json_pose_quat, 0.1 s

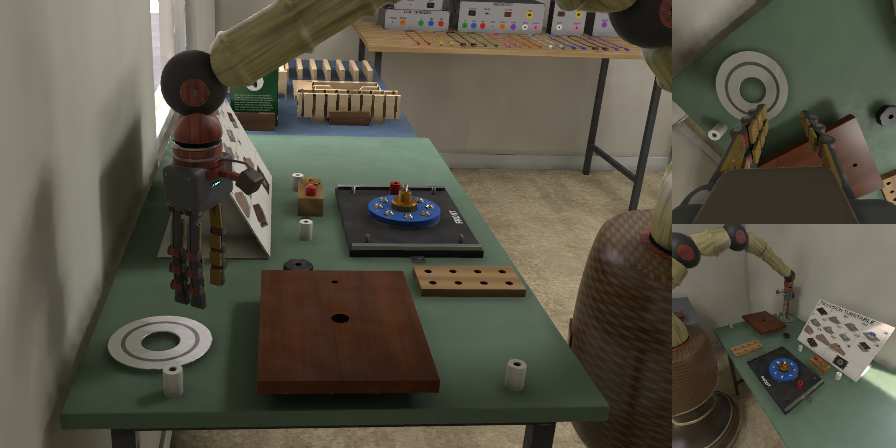R 716 301 83, -1 -4 -100, -16 -99 4, 54. Base. Camera 302 1187 577, 23 -89 -38, -96 -27 4
{"arm": {"position": [0.716, 0.301, 0.083], "rotation": [0.018, 0.997, -0.080, -0.002], "gripper": 0.054}, "base": [0.000, 0.000, 0.000]}

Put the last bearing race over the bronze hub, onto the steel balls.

{"arm": {"position": [0.740, 0.354, 0.080], "rotation": [0.015, 0.998, -0.059, 0.001]}}
